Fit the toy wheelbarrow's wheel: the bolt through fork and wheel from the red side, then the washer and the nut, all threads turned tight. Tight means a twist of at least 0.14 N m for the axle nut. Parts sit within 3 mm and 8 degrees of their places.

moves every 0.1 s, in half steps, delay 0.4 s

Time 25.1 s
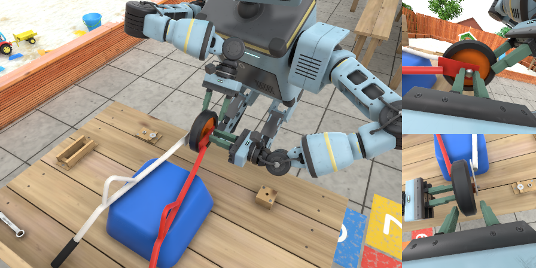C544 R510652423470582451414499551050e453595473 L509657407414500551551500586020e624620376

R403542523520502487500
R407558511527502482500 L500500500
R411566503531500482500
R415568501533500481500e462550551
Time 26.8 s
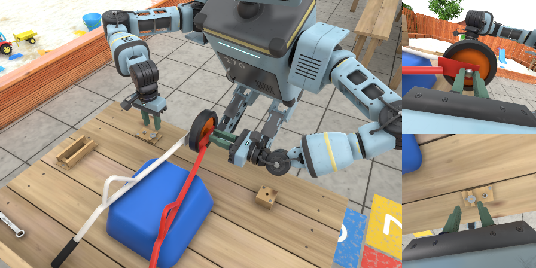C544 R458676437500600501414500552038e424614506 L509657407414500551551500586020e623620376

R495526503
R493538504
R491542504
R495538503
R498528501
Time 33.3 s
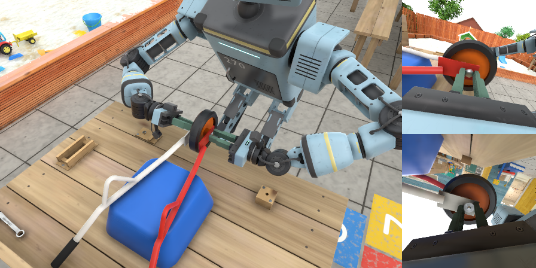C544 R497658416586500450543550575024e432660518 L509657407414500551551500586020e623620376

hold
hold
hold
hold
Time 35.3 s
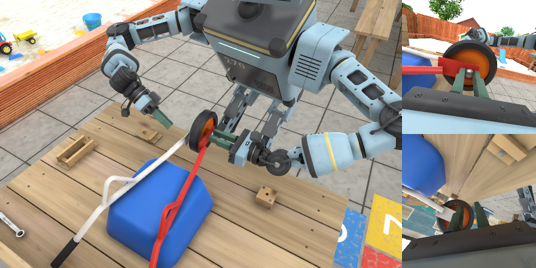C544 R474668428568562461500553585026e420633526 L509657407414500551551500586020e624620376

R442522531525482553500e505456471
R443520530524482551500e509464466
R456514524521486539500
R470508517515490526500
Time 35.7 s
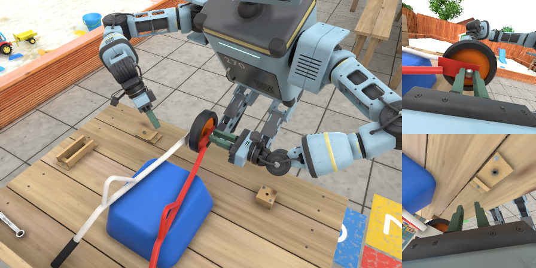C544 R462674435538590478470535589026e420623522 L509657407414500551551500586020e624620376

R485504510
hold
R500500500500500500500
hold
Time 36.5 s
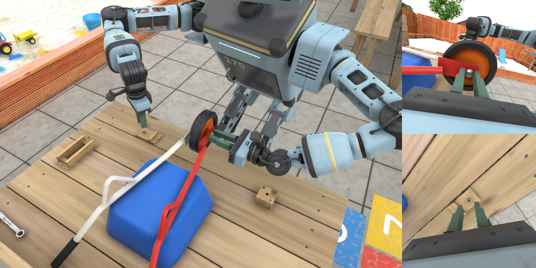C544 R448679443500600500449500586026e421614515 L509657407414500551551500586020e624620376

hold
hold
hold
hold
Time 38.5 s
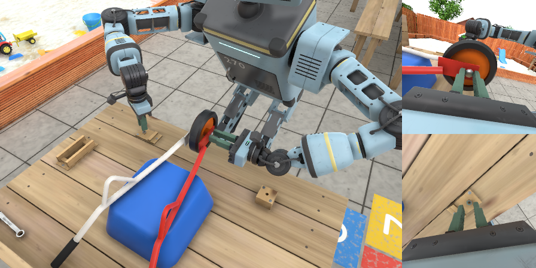C544 R448683443500600500450500587022e421617515 L509657407414500551551500586020e624620376

hold
hold
hold
hold
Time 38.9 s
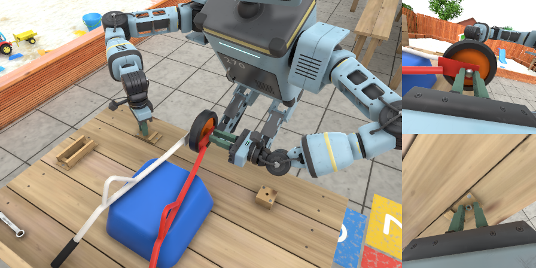C544 R448689443500600500451500587022e421620514 L509657407414500551551500586020e624620376

hold
hold
hold
hold
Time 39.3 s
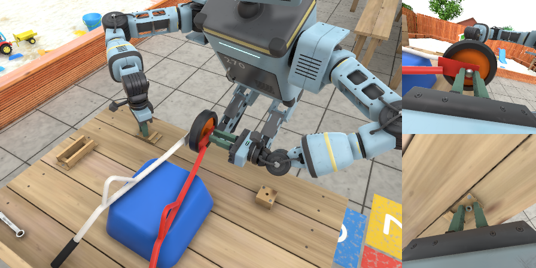C544 R448690443500600500451500587022e421620514 L509657407414500551551500586020e624620376

hold
hold
hold
hold
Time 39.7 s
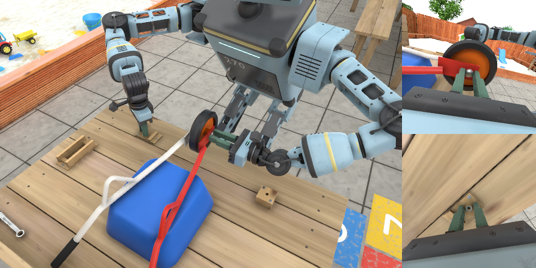C544 R448690443500600500451500587022e421620514 L509657407414500551551500586020e624620376

R500500500500500500488
hold
hold
hold
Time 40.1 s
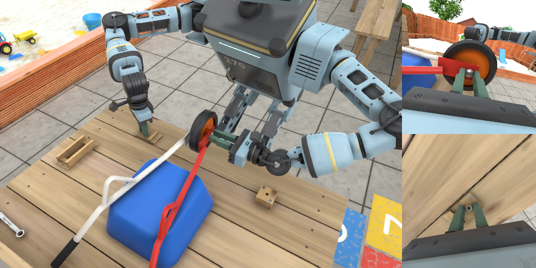C544 R448690443500600500451500587022e421620514 L509657407414500551551500586020e624620376

hold
hold
hold
hold
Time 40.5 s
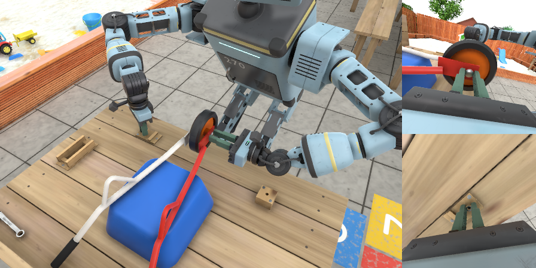C544 R448690443500600500451500587013e421620514 L509657407414500551551500586020e624620376

hold
hold
hold
R504476499499502498500
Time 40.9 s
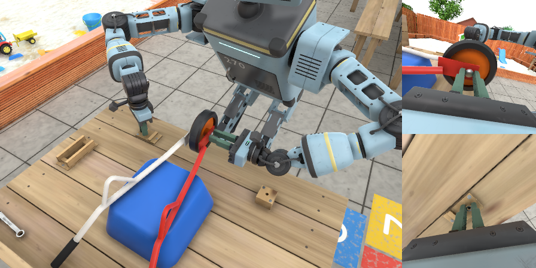C544 R448690443500600500451500587013e421620514 L509657407414500551551500586020e624620376

R511454495496504493500
R531448482485510474500
R552454470476516453500e491508534
R562462467473520444500
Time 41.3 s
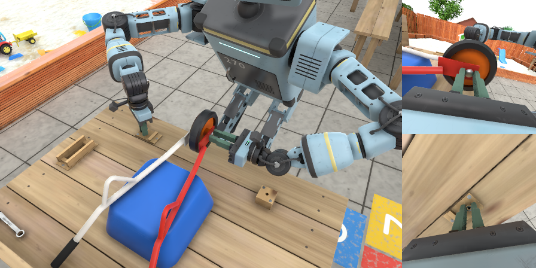C544 R448690443500600500451500587013e421620514 L509657407414500551551500586020e624620376

R567466463473520441500
R567470463475520440500
R563470465477518439500
R565468467479516435500
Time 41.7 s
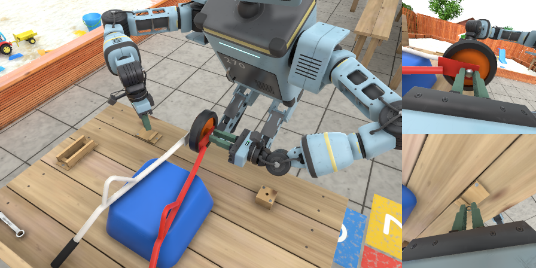C544 R455680439518598489459517589013e420619518 L509657407414500551551500586020e623620376

R562466467479514435500
R559464466482512436500e512562507
R558464469483510434500
R558462469483508434500
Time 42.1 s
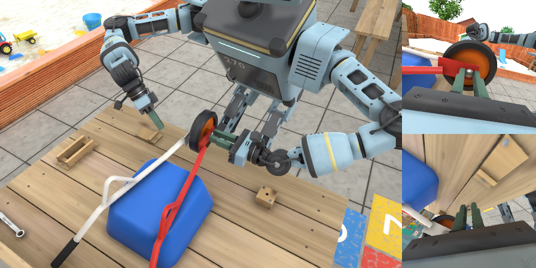C544 R469673431555577467487547588013e420628524 L509657407414500551551500586020e623620376

R555464471485504438500
R541472478490502452500
R526482485492502467500
R511490495495502482500
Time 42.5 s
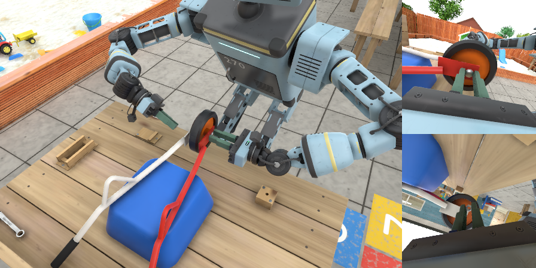C544 R482665424580538453521556580013e422642526 L509657407414500551551500586020e624620376

R504498499
hold
hold
hold
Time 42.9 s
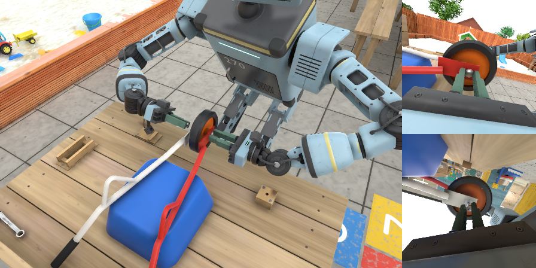C544 R491658419586503449543551575013e429658523 L509657407414500551551500586020e624620376

hold
hold
hold
hold
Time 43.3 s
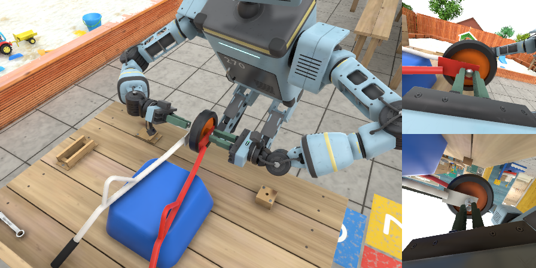C544 R492658419586500448545550574013e430660523 L509657407414500551551500586020e624620376

hold
hold
hold
hold
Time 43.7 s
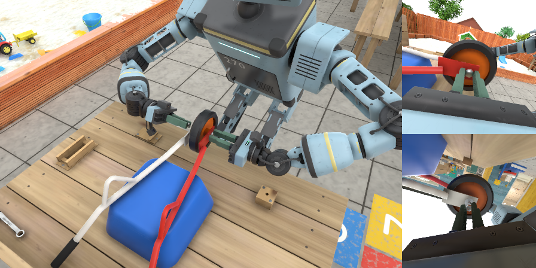C544 R492658419586500448545550574013e430660523 L509657407414500551551500586020e624620376

hold
hold
hold
hold
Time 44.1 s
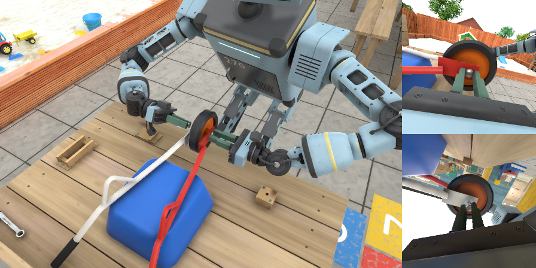C544 R492658419586500448545550574013e430660523 L509657407414500551551500586020e624620376

hold
hold
hold
hold
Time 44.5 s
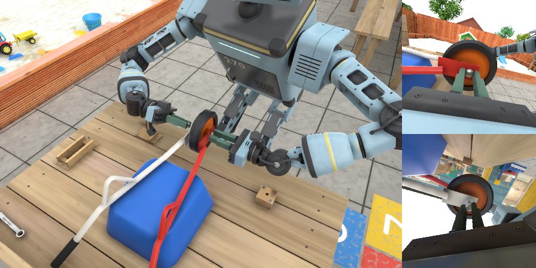C544 R492658419586500448545550574013e430660523 L509657407414500551551500586020e624620376

hold
hold
hold
hold
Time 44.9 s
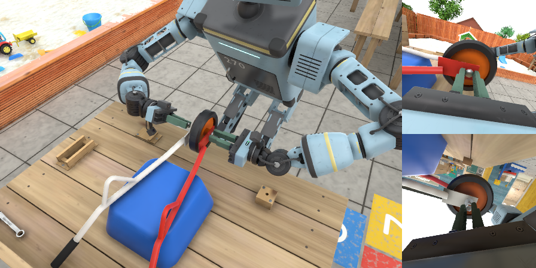C544 R492658419586500448545550574013e430660523 L509657407414500551551500586020e624620376

R505500497500498500500
R512500492
R515498490500498500500
R518498491
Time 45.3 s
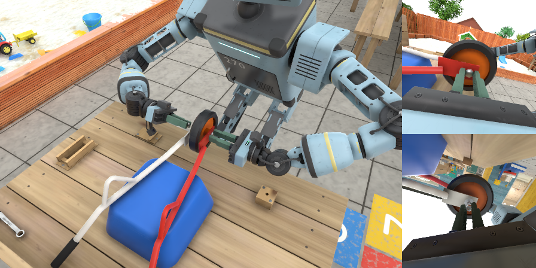C544 R492658419586500448545550574013e430660523 L509657407414500551551500586020e624620376

R514500493
R508500495
R507500496
R507500496
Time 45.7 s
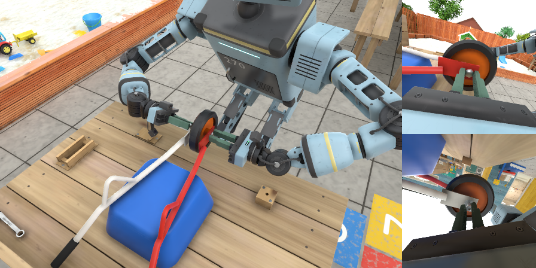C544 R494658417586500449544550575013e431660521 L509657407414500551551500586020e624620376

R505500497
hold
hold
hold
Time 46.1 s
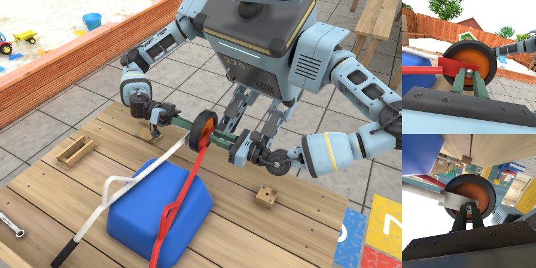C544 R496658416586500450544550575013e432660519 L509657407414500551551500586020e624620376

R502500499542498477500
R500500500583500452500e480460494
R500500500600500441500
R500500500602500440500
